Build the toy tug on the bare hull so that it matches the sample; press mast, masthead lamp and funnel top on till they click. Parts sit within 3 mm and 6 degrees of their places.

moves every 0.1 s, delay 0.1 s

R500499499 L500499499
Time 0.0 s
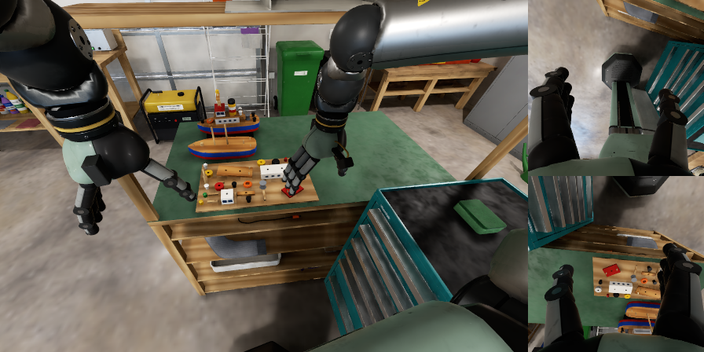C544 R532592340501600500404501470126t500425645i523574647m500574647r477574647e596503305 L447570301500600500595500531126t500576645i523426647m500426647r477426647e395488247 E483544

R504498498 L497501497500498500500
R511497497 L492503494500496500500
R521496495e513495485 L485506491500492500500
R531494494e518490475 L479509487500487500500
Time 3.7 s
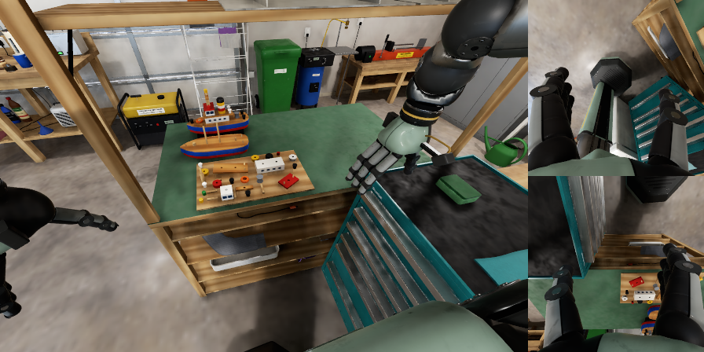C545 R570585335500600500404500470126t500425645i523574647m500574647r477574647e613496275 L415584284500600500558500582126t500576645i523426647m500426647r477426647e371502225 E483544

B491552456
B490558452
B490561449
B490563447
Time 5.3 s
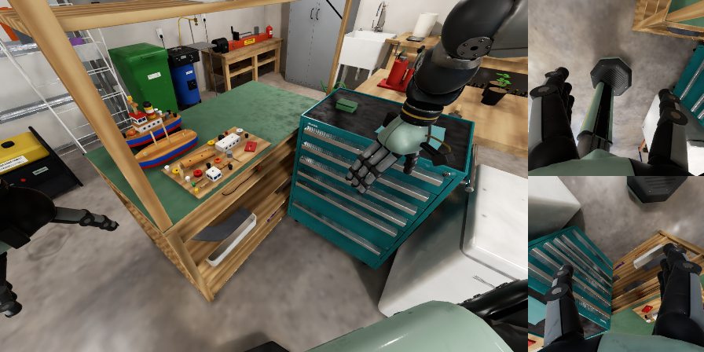C544 R570585335500600500404500470126t500425645i523574647m500574647r477574647e614497276 L415584285500600500558500581126t500576645i523426647m500426647r477426647e372502226 E483544

B490562447
B490560449
B490557452
B491553456
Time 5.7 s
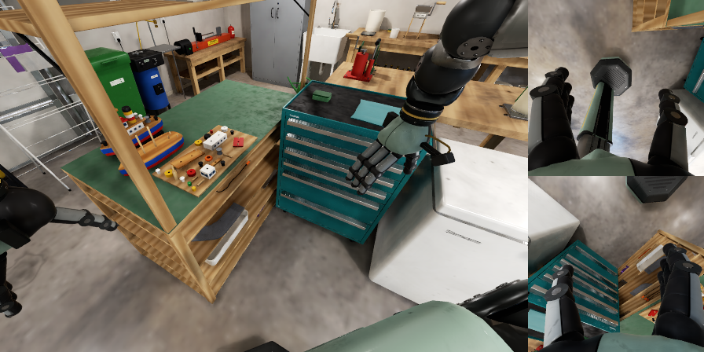C544 R570585335500600500404500470126t500425645i523574647m500574647r477574647e612497272 L415584285500600500558500581126t500576645i523426647m500426647r477426647e370502226 E483544

B492549458
B493544462
B493540466
B493536470
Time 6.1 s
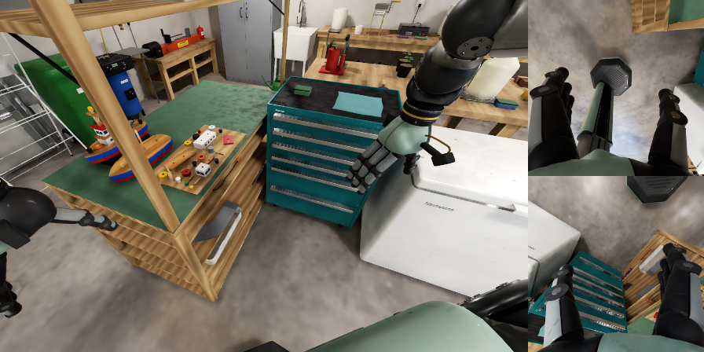C544 R570585335500600500404500470126t500425645i523574647m500574647r477574647e614497276 L416584285500600500558500581126t500576645i523426647m500426647r477426647e372502226 E483544

B494531474
B495526478
B496520483
B497514488
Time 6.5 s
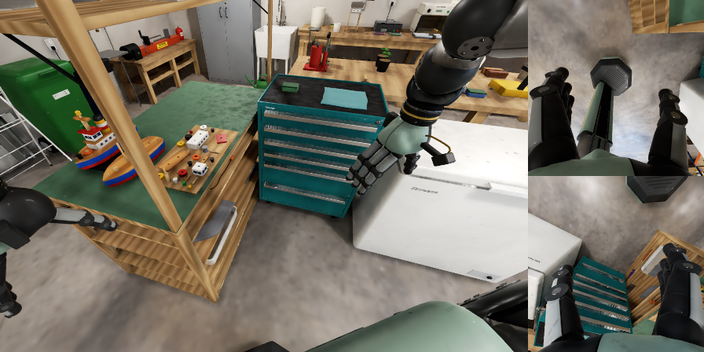C544 R570585335500600500404500470126t500425645i523574647m500574647r477574647e614497276 L416584285500600500558500581126t500576645i523426647m500426647r477426647e372502226 E483544

B498509493
B499504497
B500503497
B499507494
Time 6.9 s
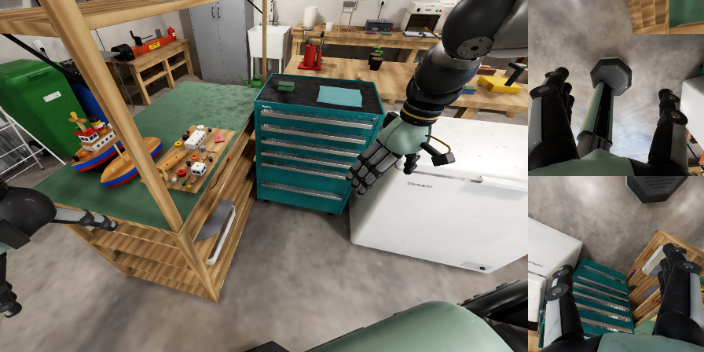C544 R570585335500600500404500470126t500425645i523574647m500574647r477574647e614497275 L416584285500600500558500581126t500576645i523426647m500426647r477426647e372502225 E483544

B497513489
B496519484
B495525480
B494530476
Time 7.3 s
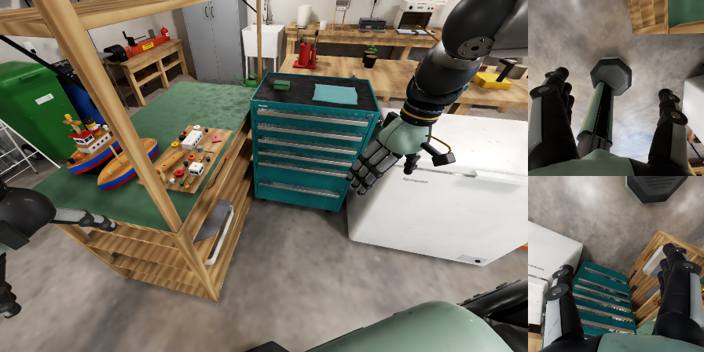C545 R570585335500600500404500470126t500425645i523574647m500574647r477574647e613496275 L415584284500600500558500581126t500576645i523426647m500426647r477426647e371502224 E483544

B494535471
B493539467
B492545463
B492548461
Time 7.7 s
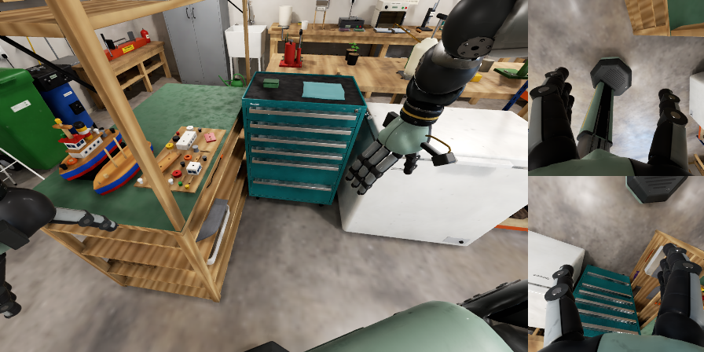C544 R570585335500600500404500470126t500425645i523574647m500574647r477574647e612496272 L415584284500600500558500581126t500576645i523426647m500426647r477426647e369502225 E483544

B491553457
B490556454
B490559451
B490564448
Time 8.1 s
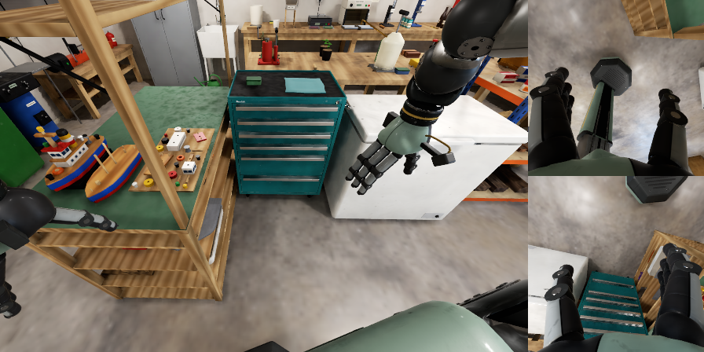C544 R570585335500600500404500470126t500425645i523574647m500574647r477574647e614497275 L415584284500600500558500581126t500576645i523426647m500426647r477426647e372502225 E483544

B490565446
B490567445
B489570443
B489570443
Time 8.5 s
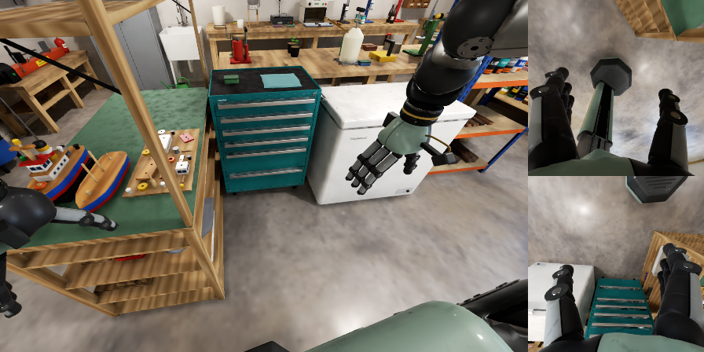C544 R570585335500600500404500470126t500425645i523574647m500574647r477574647e611497271 L415584285500600500558500581126t500576645i523426647m500426647r477426647e368502226 E483544

B489570442
B489571441
B489572441
B489572441
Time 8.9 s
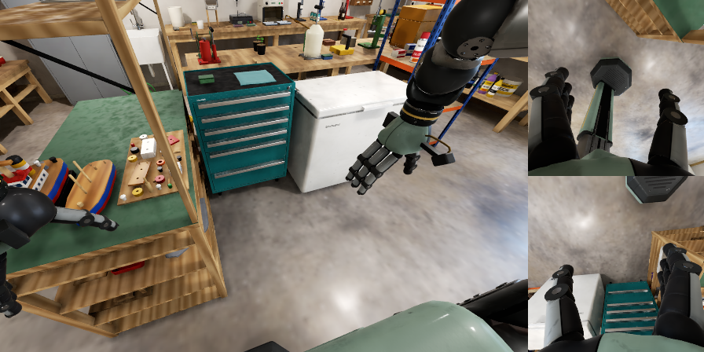C544 R570585335500600500404500470126t500425645i523574647m500574647r477574647e614497276 L415584285500600500558500581126t500576645i523426647m500426647r477426647e372502226 E483544

B489571442
B489570442
B489566445
B489566445
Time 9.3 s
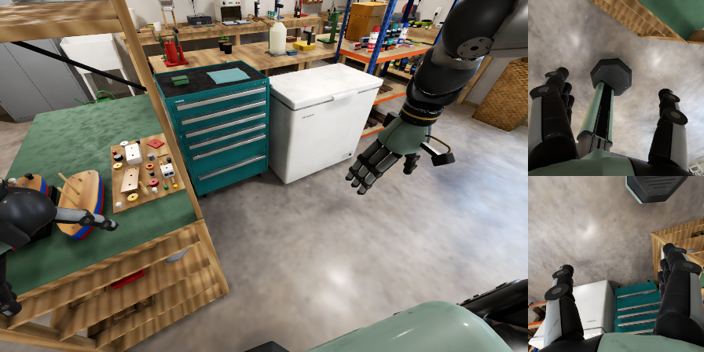C544 R570585335500600500404500470126t500425645i523574647m500574647r477574647e614497276 L416584285500600500558500581126t500576645i523426647m500426647r477426647e372502226 E483544

B490563448
B490560451
B490557453
B491553456
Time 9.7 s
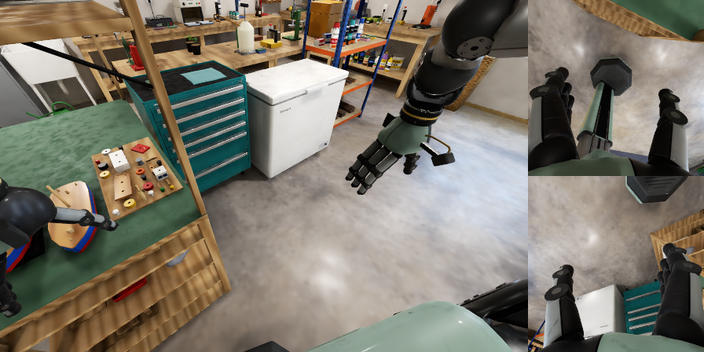C544 R570585335500600500404500470126t500425645i523574647m500574647r477574647e612497272 L415584285500600500558500581126t500576645i523426647m500426647r477426647e370502226 E483544

B492549460
B492544464
B493540467
B494535471
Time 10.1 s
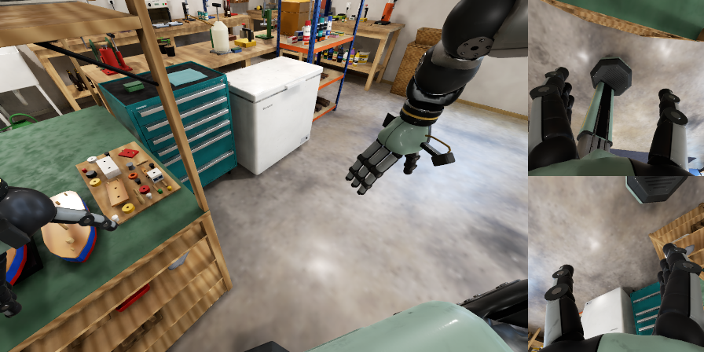C544 R570585335500600500404500470126t500425645i523574647m500574647r477574647e614497276 L416584285500600500558500581126t500576645i523426647m500426647r477426647e372502226 E483544

B494530475
B495525479
B496519484
B497514489
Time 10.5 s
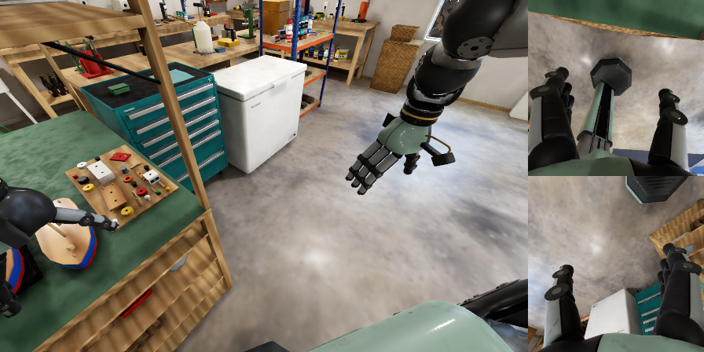C544 R570585335500600500404500470126t500425645i523574647m500574647r477574647e614497276 L416584285500600500558500581126t500576645i523426647m500426647r477426647e372502226 E483544

B498508493
hold
hold
hold
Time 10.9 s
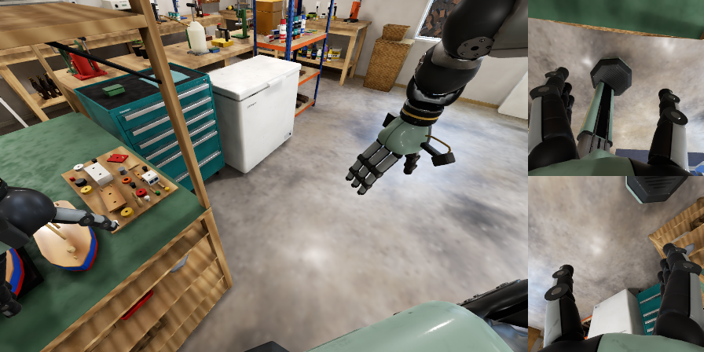C544 R570585335500600500404500470126t500425645i523574647m500574647r477574647e614497276 L416584285500600500558500581126t500576645i523426647m500426647r477426647e373502226 E483544

hold
hold
hold
E510499
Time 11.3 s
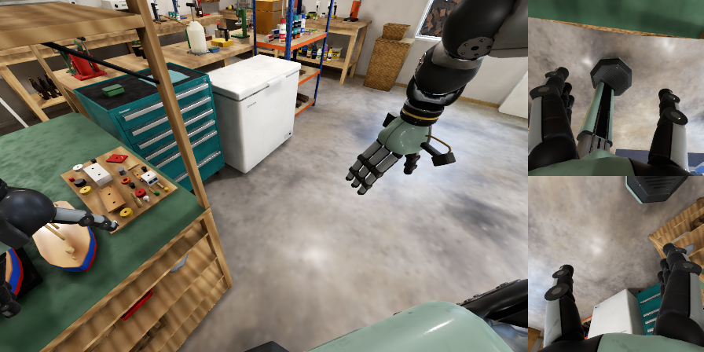C544 R570585335500600500404500470126t500425645i523574647m500574647r477574647e614497275 L415584284500600500558500581126t500576645i523426647m500426647r477426647e372502225 E483544

E534496
E567492
E599488
E620485
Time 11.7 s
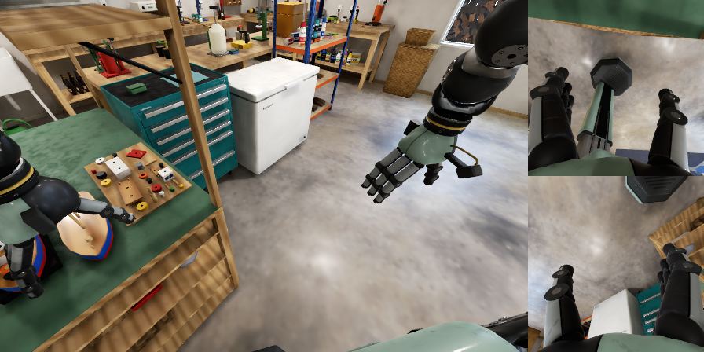C544 R583585325500600500402500482126t500425645i523574647m500574647r477574647e619497261 L423584294500600500567500574126t500576645i523426647m500426647r477426647e373503241 E490544

E627484
E618485
E593489
E559493
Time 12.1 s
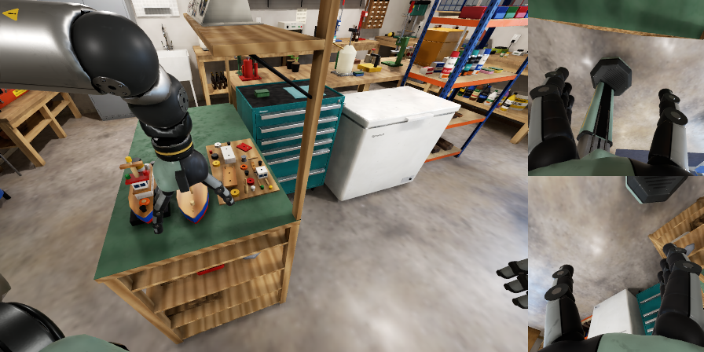C540 R620587269500600500406500534126t500425645i523574647m500574647r477574647e619498195 L467586322500600500595500530126t500576645i523426647m500426647r477426647e396504302 E520540

hold
hold
hold
hold
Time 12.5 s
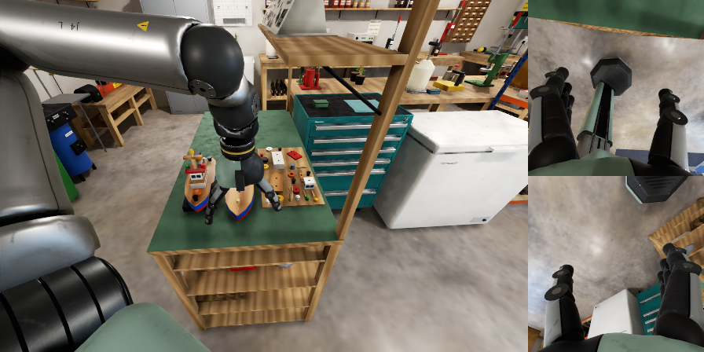C538 R627587243500600500415500553126t500425645i523574647m500574647r477574647e610499171 L487586327500600500600500510126t500576645i523426647m500426647r477426647e414505321 E532538

hold
hold
L500508500500498500500
L501518502500496500500
L503523506500491500500
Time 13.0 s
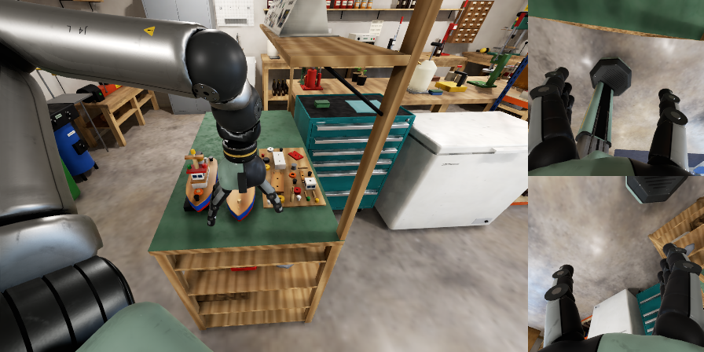C538 R627587243500600500415500553126t500425645i523574647m500574647r477574647e610499171 L488589327500600500599500512126t500576645i523426647m500426647r477426647e414505322 E532538

L506523510500485500500
L508520512500483500500
L508516512500482499500
L507513511501482499500e510503507
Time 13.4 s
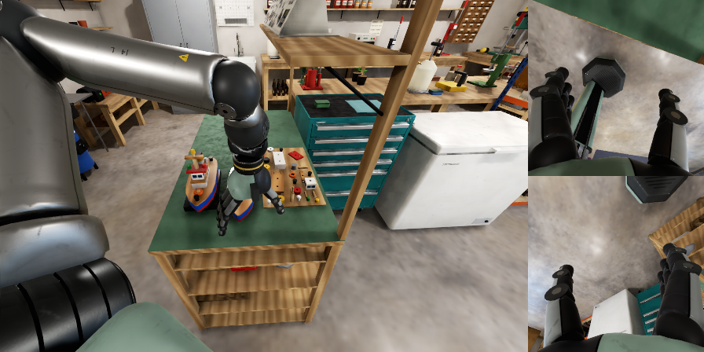C538 R627587243500600500415500553126t500425645i523574647m500574647r477574647e610499171 L491598332499600500594501533126t500576645i523426647m500426647r477426647e419509327 E532538

L507512511501482500500
L507511511500483500500
L508510511500483499500
L508510512501482499500
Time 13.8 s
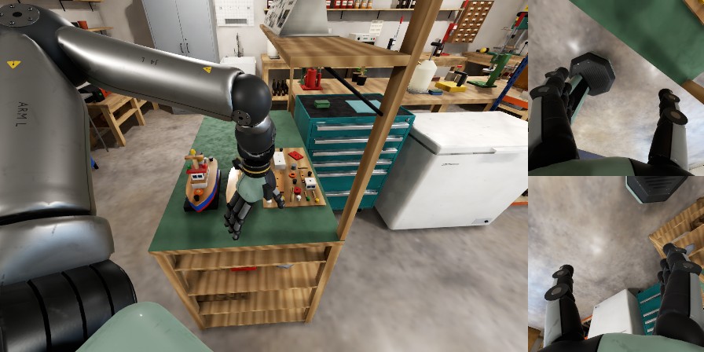C538 R626588243500600500415500553126t500425645i523574647m500574647r477574647e610499171 L494604337500600500582501557126t500576645i523426647m500426647r477426647e423511330 E532538

L507510512500482500500
L507509511500482500500
L508509511501483500500e512503505
L508509511501483500500e512503505
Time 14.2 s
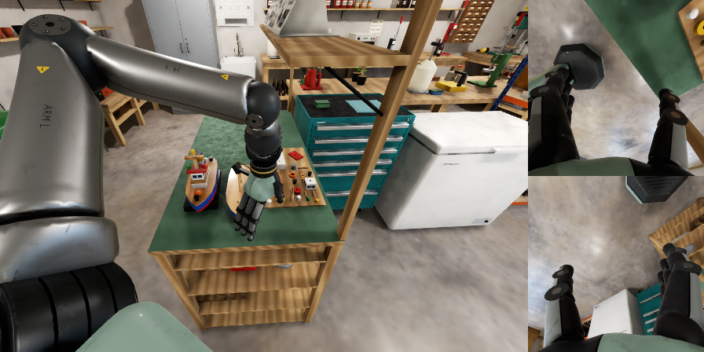C538 R626588243500600500415500553126t500425645i523574647m500574647r477574647e610499171 L498608342500600500563500578126t500576645i523426647m500426647r477426647e428513333 E532538

L508510512500482499500e512505506
L508511512500482499500
L507513512500483500500
L506514509500485500500
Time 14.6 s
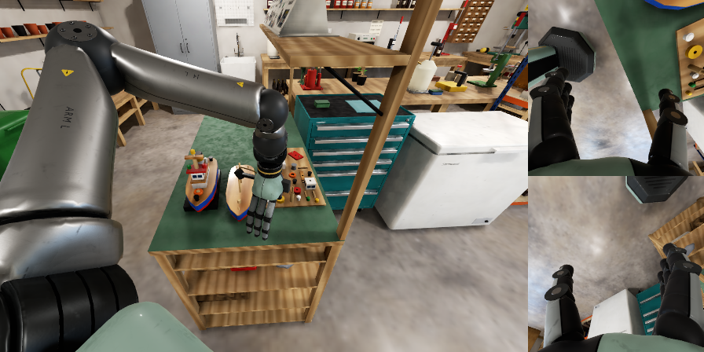C538 R626587243500600500415500553126t500425645i523574647m500574647r477574647e610499171 L502613348500600500540500592126t500576645i523426647m500426647r477426647e433515336 E532538

L504514507501488499500
L502512504501493499500
L500509501500497500500
L500504500
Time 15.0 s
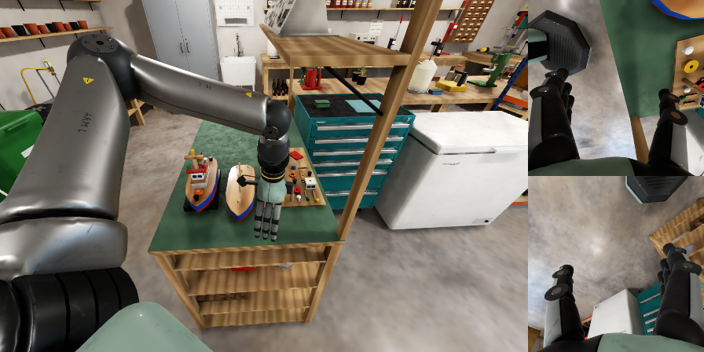C538 R626587243500600500415500553126t500425645i523574647m500574647r477574647e610499170 L503619351500600500525500597126t500576645i523426647m500426647r477426647e436519338 E532538

hold
hold
hold
B502500500
B509502502
